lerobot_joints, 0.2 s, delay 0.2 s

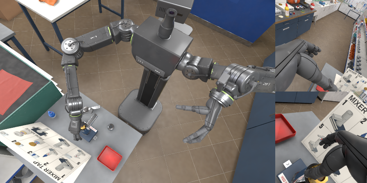R joints 79 38 -100 84 68 -37 38, 609 -120 155, -6 13 -99, 93 37 0, 68, tips 19 -1 104, 20 80 105, 5 80 106, -8 34 55, -18 33 50. L joints 8 115 34 119 103 -62 116, 448 258 628, 50 -68 -54, -71 -68 21, 81, tips 13 10 103, 18 -89 104, 3 -89 105, -11 -90 102, -24 -88 86. Torso joints 813. Base. Camera 654 175 1049, -45 -18 -88, -55 83 11
{"right_j1.pos": 79.2, "right_j2.pos": 38.2, "right_j3.pos": -99.9, "right_j4.pos": 83.9, "right_j5.pos": 67.8, "right_j6.pos": -37.0, "right_j7.pos": 37.6, "right_grip.pos": 85, "right_thumb_x.pos": 18.6, "right_thumb_y.pos": -0.9, "right_thumb_z.pos": 104.5, "right_index_x.pos": 20.0, "right_index_y.pos": 79.6, "right_index_z.pos": 105.5, "right_middle_x.pos": 4.8, "right_middle_y.pos": 80.1, "right_middle_z.pos": 105.7, "right_ring_x.pos": -8.1, "right_ring_y.pos": 33.6, "right_ring_z.pos": 55.2, "right_little_x.pos": -18.0, "right_little_y.pos": 33.0, "right_little_z.pos": 49.8, "left_j1.pos": 7.5, "left_j2.pos": 114.5, "left_j3.pos": 34.5, "left_j4.pos": 119.3, "left_j5.pos": 102.7, "left_j6.pos": -62.4, "left_j7.pos": 115.7, "left_grip.pos": 100, "left_thumb_x.pos": 12.6, "left_thumb_y.pos": 10.3, "left_thumb_z.pos": 103.3, "left_index_x.pos": 17.8, "left_index_y.pos": -89.0, "left_index_z.pos": 104.3, "left_middle_x.pos": 3.3, "left_middle_y.pos": -89.5, "left_middle_z.pos": 105.3, "left_ring_x.pos": -10.6, "left_ring_y.pos": -90.1, "left_ring_z.pos": 102.1, "left_little_x.pos": -23.6, "left_little_y.pos": -87.9, "left_little_z.pos": 85.7, "t1.pos": 812.7, "forward.pos": 0.0, "left.pos": 0.0, "turn_left.pos": 0.0}

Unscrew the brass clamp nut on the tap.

{"right_j1.pos": 78.9, "right_j2.pos": 44.4, "right_j3.pos": -99.7, "right_j4.pos": 91.3, "right_j5.pos": 64.0, "right_j6.pos": -37.9, "right_j7.pos": 41.2, "right_grip.pos": 88, "right_thumb_x.pos": 12.0, "right_thumb_y.pos": -2.9, "right_thumb_z.pos": 104.5, "right_index_x.pos": 19.5, "right_index_y.pos": 79.6, "right_index_z.pos": 105.0, "right_middle_x.pos": 4.7, "right_middle_y.pos": 80.1, "right_middle_z.pos": 105.7, "right_ring_x.pos": -8.2, "right_ring_y.pos": 33.6, "right_ring_z.pos": 55.2, "right_little_x.pos": -18.0, "right_little_y.pos": 33.1, "right_little_z.pos": 49.3, "left_j1.pos": 7.4, "left_j2.pos": 114.5, "left_j3.pos": 34.4, "left_j4.pos": 119.3, "left_j5.pos": 102.6, "left_j6.pos": -62.4, "left_j7.pos": 115.6, "left_grip.pos": 100, "left_thumb_x.pos": 12.6, "left_thumb_y.pos": 10.3, "left_thumb_z.pos": 103.3, "left_index_x.pos": 17.8, "left_index_y.pos": -89.0, "left_index_z.pos": 104.3, "left_middle_x.pos": 3.3, "left_middle_y.pos": -89.5, "left_middle_z.pos": 105.3, "left_ring_x.pos": -10.6, "left_ring_y.pos": -90.1, "left_ring_z.pos": 102.1, "left_little_x.pos": -23.6, "left_little_y.pos": -87.9, "left_little_z.pos": 85.7, "t1.pos": 812.7, "forward.pos": -0.1, "left.pos": 0.0, "turn_left.pos": 0.0}
